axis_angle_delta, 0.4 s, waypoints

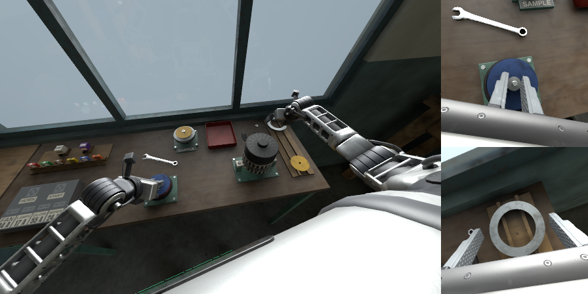R 544 -501 838, 54 -18 -82, -32 -95 0, 108. L 400 113 850, 46 -29 -84, -53 -85 0, 21. Base. Head -20 52. Camera 110 -26 1343, 58 -21 -79, -34 -94 0

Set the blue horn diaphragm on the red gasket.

right position: 0.0 0.0 0.0
left position: -0.1 0.2 -0.4; rotation: 0.07 0.07 0.99 10.5; gripper: 0.0
base: 0.0 0.0 0.0
